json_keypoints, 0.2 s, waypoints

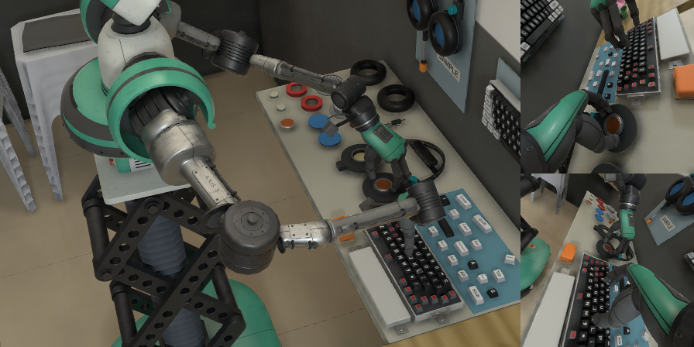R 446 -375 83, -1 1 -100, 34 94 1, 64, tips 15 7 125, 24 86 126, 7 86 126, -10 40 66, -22 39 59. L 490 -161 38, 0 1 -100, -58 82 1, 44, tips 15 -17 125, 24 -76 125, 6 -76 126, -10 -40 61, -22 -40 55. Base. Camera -58 -1369 1249, 16 73 -66, 95 -29 -9
{"right": {"points": [446.6, -376.6, 203.0, 431.8, -414.6, 82.5, 460.0, -335.4, 83.4], "thumb": [15.0, 6.7, 124.8], "index": [23.7, 85.9, 125.8], "middle": [6.6, 85.7, 125.7], "ring": [-10.2, 40.5, 65.6], "little": [-21.6, 39.0, 59.3]}, "left": {"points": [490.0, -162.0, 158.3, 471.2, -135.2, 38.5, 508.3, -187.5, 38.1], "thumb": [14.5, -16.7, 124.7], "index": [23.6, -75.9, 125.3], "middle": [6.1, -75.7, 125.7], "ring": [-9.8, -40.5, 61.1], "little": [-21.5, -39.9, 54.8]}, "base": [0.0, 0.0, 0.000]}

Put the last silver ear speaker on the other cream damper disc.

{"right": {"points": [446.6, -376.5, 203.0, 431.8, -414.5, 82.6, 460.0, -335.3, 83.5], "thumb": [15.0, 6.9, 124.8], "index": [23.7, 86.1, 125.8], "middle": [6.5, 85.9, 125.7], "ring": [-10.3, 40.4, 65.6], "little": [-20.7, 39.2, 58.7]}, "left": {"points": [487.5, -157.8, 177.9, 468.4, -130.5, 58.1, 506.1, -183.8, 57.7], "thumb": [14.7, -15.8, 124.6], "index": [23.6, -76.3, 125.3], "middle": [6.1, -77.7, 125.7], "ring": [-9.8, -40.4, 63.1], "little": [-20.7, -38.5, 57.0]}, "base": [0.2, -0.1, 0.000]}
